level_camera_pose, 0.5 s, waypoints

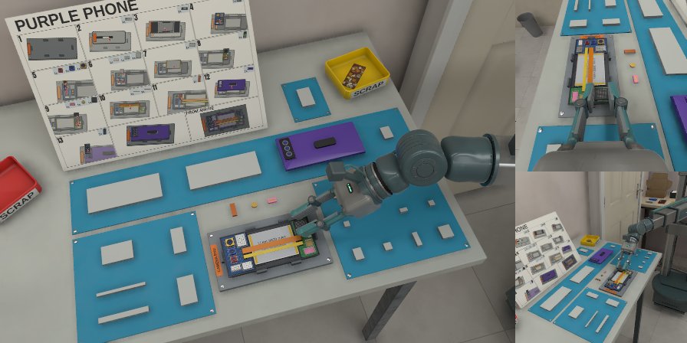R 55 782 381, -79 57 -20, -24 0 97, 23. Base. Camera 813, -3 85 53, 100 4 0
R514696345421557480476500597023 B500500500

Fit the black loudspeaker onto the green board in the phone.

R514695345421557480476500597038
